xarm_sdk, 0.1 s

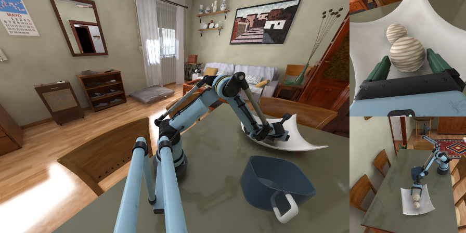R 576 136 809, 59 54 -60, 67 -74 0, 94. Camera 4 -350 1235, 4 86 -52, 100 -5 0
arm.set_servo_cartesian([576.2, 136.3, 809.0, 180.0, -53.1, 42.2])
arm.set_gripper_position(850)

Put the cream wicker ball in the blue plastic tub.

arm.set_servo_cartesian([586.0, 145.3, 798.8, 179.9, -53.1, 42.2])
